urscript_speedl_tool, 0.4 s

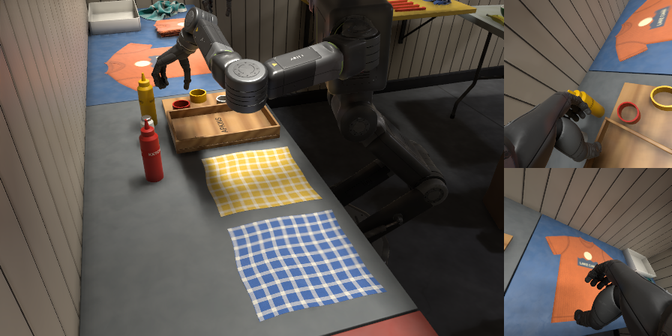R -127 447 1668, 0 100 -1, -99 0 15, 54, tips 15 12 124, 21 81 126, 4 81 125, -12 82 122, -28 84 109. L -232 537 1216, 0 100 0, 95 0 -31, 54, tips 15 -12 124, 21 -81 125, 4 -81 125, -12 -82 122, -28 -84 109. Base. Camera 688, 0 57 82, 100 0 0

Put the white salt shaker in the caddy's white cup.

speedl(in_tool([0.000, 0.000, 0.000, 0.00, 0.00, 0.00]), a=5) # right
rq_move(111) # right
set_thumb([0.000, 0.000, 0.000]) # right
set_index([0.000, 0.000, 0.000]) # right
set_middle([0.000, 0.000, 0.000]) # right
set_ring([0.000, 0.000, 0.000]) # right
set_little([0.000, 0.000, 0.000]) # right
speedl(in_tool([-0.202, -0.087, 0.010, 0.00, 0.00, -0.14]), a=5) # left
rq_move(111) # left
set_thumb([0.000, 0.000, 0.000]) # left
set_index([0.000, 0.000, 0.000]) # left
set_middle([0.000, 0.000, 0.000]) # left
set_ring([0.000, 0.000, 0.000]) # left
set_little([0.000, 0.000, 0.000]) # left
set_base([0.000, 0.000, 0.000])
